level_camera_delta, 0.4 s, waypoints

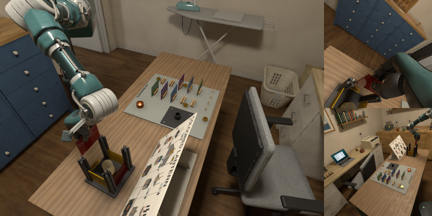R -259 525 387, -4 100 2, -89 -4 45, 0, tips 14 37 124, 23 51 126, 5 51 125, -10 38 61, -22 41 51. Base. Camera 769, 1 70 71, 100 -2 0

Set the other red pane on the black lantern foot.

R498514500500499499500t502520492i497489495m500490495r500501500l500500500 B500500500
